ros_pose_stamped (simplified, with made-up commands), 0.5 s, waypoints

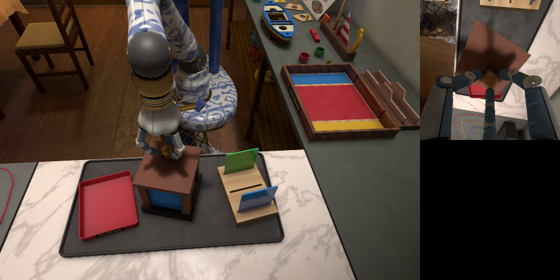R 473 -221 244, 0 0 -100, 83 -56 0, 36, tips 0 -26 146, 22 13 146, -22 13 146. Base. Camera 868 -285 737, -59 27 -76, 39 92 3
pose: {position: {x: 0.4731, y: -0.2211, z: 0.2442}, orientation: {x: 0.882, y: 0.472, z: 0.001, w: 0.001}}
gripper: {position: 0.0358}
thumb: {thumb_x: 0.0000, thumb_y: -0.0259, thumb_z: 0.1464}
index: {index_x: 0.0224, index_y: 0.0131, index_z: 0.1461}
middle: {middle_x: -0.0223, middle_y: 0.0129, middle_z: 0.1464}
base: {forward: 0.0000, left: 0.0000, turn_left: 0.000}

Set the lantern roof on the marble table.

pose: {position: {x: 0.4735, y: -0.2202, z: 0.2307}, orientation: {x: 0.879, y: 0.477, z: 0.003, w: 0.002}}
gripper: {position: 0.0339}
thumb: {thumb_x: 0.0000, thumb_y: -0.0239, thumb_z: 0.1464}
index: {index_x: 0.0214, index_y: 0.0121, index_z: 0.1461}
middle: {middle_x: -0.0203, middle_y: 0.0119, middle_z: 0.1464}
base: {forward: 0.0005, left: 0.0001, turn_left: 0.000}
